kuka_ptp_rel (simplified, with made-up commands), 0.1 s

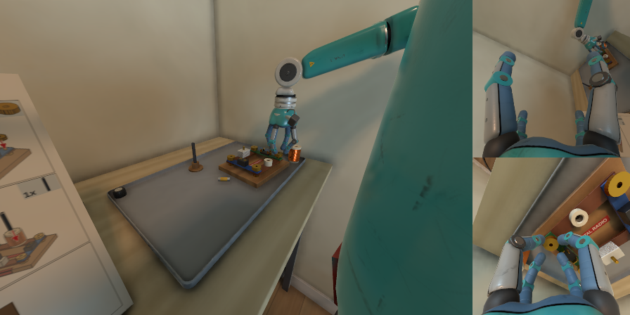R joints -3 98 -12 111 -89 71 -155, 322 -531 72, 1 0 -100, 100 -10 1, 31, tips 0 -22 123, 22 0 123, 0 22 123, -22 0 123. L joints 62 39 -28 139 -121 51 -73, 338 -19 424, 28 -96 -7, -92 -25 -29, 126, tips 0 73 123, 73 0 123, 0 -73 123, -73 0 123. Torso joints 425. Base. Head -51 24. Camera 134 -72 252, 57 -71 -41, -78 -62 0

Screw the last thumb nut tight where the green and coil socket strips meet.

R: PTP_REL {A1 0.52, A2 -0.81, A3 -0.66, A4 -0.23, A5 -0.74, A6 0.14, A7 -1.74}
